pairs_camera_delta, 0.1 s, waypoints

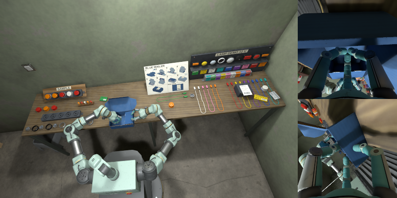R -144 166 1497, -84 35 42, 33 94 -11, 36, tips 0 -28 146, 21 13 144, -24 10 145. L -279 198 1533, 43 43 79, -51 -61 61, 3, tips 0 10 145, 8 -5 145, -9 -4 146. Base. Camera 2238, -10 -54 -83

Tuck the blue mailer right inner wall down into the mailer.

R: position x=+0 y=+1 z=+4 rotation rx=-0.1 ry=-0.2 rz=-0.3 grip=+6 thumb thumb_x=+0 thumb_y=-1 thumb_z=+1 index index_x=+3 index_y=+1 index_z=+1 middle middle_x=+0 middle_y=+4 middle_z=+1 | L: position x=+19 y=-25 z=-37 rotation rx=+0.4 ry=+4.6 rz=-3.0 grip=+5 thumb thumb_x=+0 thumb_y=+3 thumb_z=+1 index index_x=+3 index_y=-1 index_z=+1 middle middle_x=-2 middle_y=-2 middle_z=+1 | base forward=+0 left=+0 turn_left=+0.0
